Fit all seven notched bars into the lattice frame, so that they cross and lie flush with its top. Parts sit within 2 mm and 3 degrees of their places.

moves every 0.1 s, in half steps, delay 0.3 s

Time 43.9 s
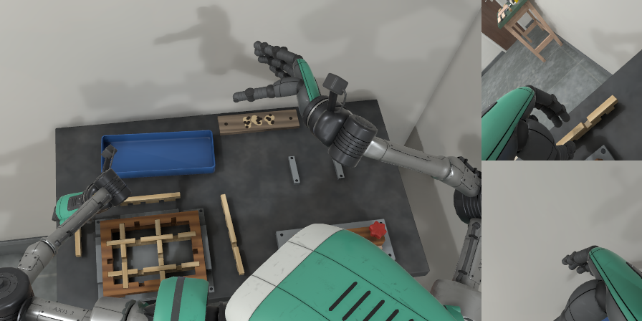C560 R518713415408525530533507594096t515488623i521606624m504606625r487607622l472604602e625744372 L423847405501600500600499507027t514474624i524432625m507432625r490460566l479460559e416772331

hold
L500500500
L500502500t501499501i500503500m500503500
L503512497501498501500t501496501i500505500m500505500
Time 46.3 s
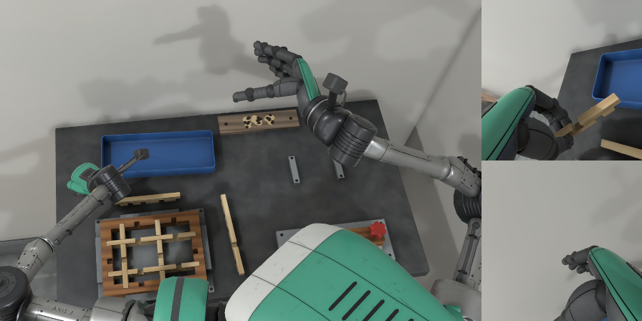C560 R518713415408525530533507594096t515488623i521606624m504606625r487607622l472604602e625744372 L433842422500600500576500434008t515465625i524442625m506442625r490459558l479460553e416770331

L581500495501582499500
L582500485501582499500
L580500475500582497500
L576500465500582497500
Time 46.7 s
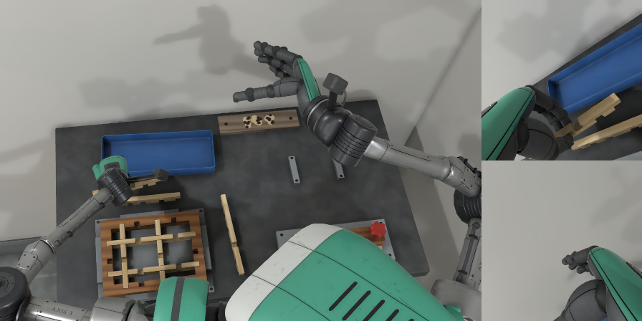C560 R518713415408525530533507594096t515488623i521606624m504606625r487607622l472604602e625744372 L448842426500600500528500404008t515465625i524442625m506442625r490458557l478459552e415769330

L573500457500580497500
L567500445500580497500
L561500437500582497500
L553500431500582497500
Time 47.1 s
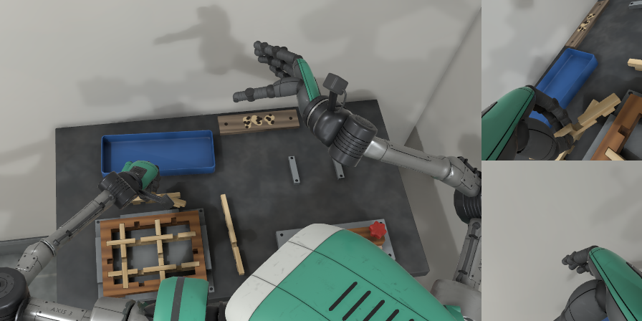C560 R518713415408525530533507594096t515488623i521606624m504606625r487607622l472604602e625744372 L464842422500600500471500404008t515465625i524442625m506442625r490458556l478458551e415768330

L546502427500582497500
L536506423499578499500
L525514426499572499500
L515528445497554497500
